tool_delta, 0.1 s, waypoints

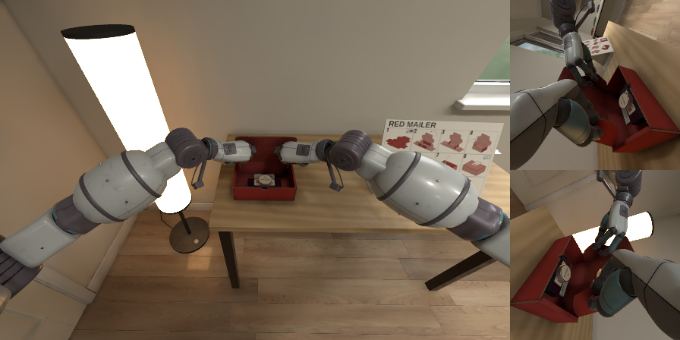R 124 468 559, -3 75 66, -97 -18 17, 7, tips 22 40 153, 29 59 153, 6 76 153. L -51 466 562, 6 75 66, -97 19 -13, 5, tips 21 -39 153, 29 -58 153, 6 -72 153. Base. Head 0 43. Camera 1411, 0 68 73, 100 0 0

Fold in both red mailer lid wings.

R530493509502475499493t501511497i499494497m500500500 L531507511498475501495t501486496i500508497m500500500 B500500500 E502504
